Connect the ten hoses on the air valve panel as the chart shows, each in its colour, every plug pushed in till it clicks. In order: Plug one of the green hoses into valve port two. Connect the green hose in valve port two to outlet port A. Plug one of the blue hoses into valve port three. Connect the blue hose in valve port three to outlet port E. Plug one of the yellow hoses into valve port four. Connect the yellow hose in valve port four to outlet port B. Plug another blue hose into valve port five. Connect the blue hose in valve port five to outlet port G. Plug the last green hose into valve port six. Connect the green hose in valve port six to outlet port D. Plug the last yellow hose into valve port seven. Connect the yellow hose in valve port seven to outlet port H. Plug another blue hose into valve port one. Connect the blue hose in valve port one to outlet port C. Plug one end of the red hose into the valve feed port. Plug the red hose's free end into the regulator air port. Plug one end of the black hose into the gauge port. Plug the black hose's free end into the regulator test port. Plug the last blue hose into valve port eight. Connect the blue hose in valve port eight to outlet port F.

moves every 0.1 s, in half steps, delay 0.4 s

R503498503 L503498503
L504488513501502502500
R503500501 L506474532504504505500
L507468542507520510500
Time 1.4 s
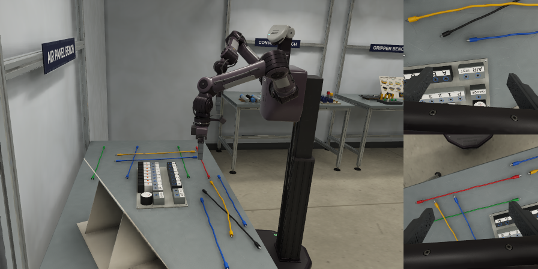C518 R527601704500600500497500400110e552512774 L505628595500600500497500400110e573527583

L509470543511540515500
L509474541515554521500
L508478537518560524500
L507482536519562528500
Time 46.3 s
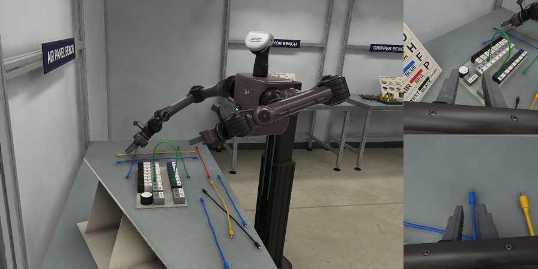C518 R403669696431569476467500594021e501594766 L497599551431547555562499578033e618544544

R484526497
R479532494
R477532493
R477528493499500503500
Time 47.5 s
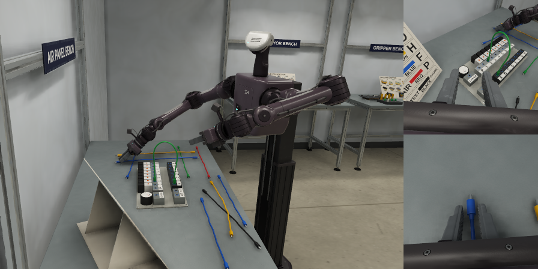C518 R394681693431568476467500594021e496603756 L497599551431547555562500578033e618544544

hold
hold
R501498502500500500479
hold
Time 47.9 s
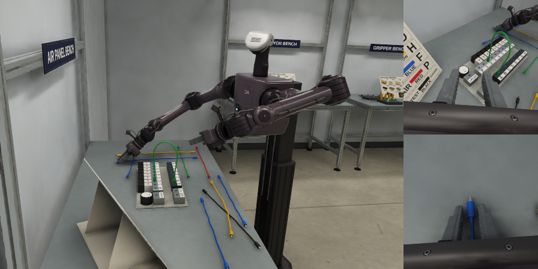C518 R393682693431568476467500594021e495603755 L497599551431547555562499578033e618544544

hold
hold
hold
hold
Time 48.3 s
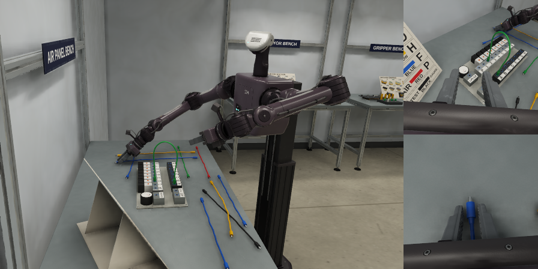C518 R393682693431568476467500594021e495603755 L497599551431547555562500578033e618544544

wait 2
R508480500
R517460493
R532448482499500496500
R550446472494502489500
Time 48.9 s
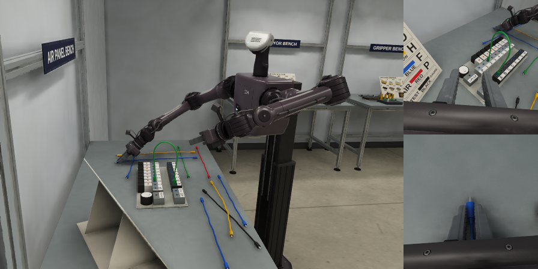C518 R393682693431568476467500594011e495603755 L497599551431547555562499578033e618544544

R563450461485504479500
R573454452477504467500
R577460446473506460500
R581464445472508456500
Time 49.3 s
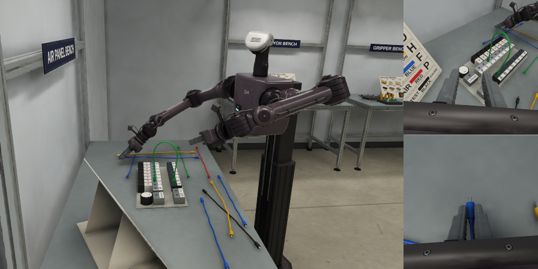C518 R401671688434571474468505595011e497599760 L497599551431547555562500578033e618544544

R583468443473510454500e486492488
R582468441474510451500
R584466440476510449500
R584466440477512448500
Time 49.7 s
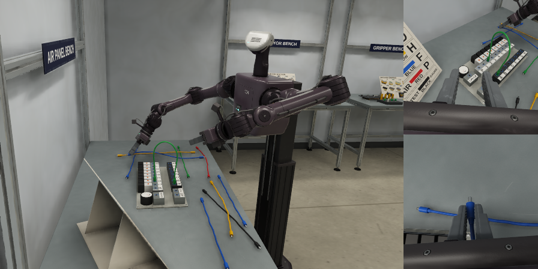C518 R416663678452580463477529593011e497596762 L497599551431547555562499578033e618544544

R585466442480512450500
R582464441482512449500
R580460441484512448500
R575460439486512450500
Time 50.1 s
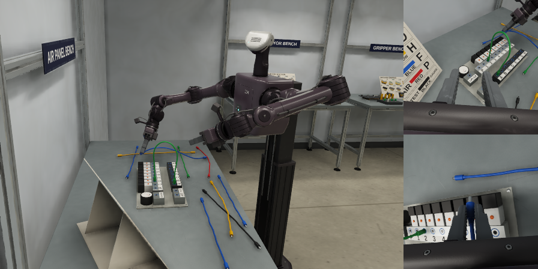C518 R434656665479585451500550587011e494596758 L497599551431547555562499578033e618544544

R560464437490510455500e472500458
R538470440492510463500e468484460
R513486448497520470500e473486462
R495502458502532474500
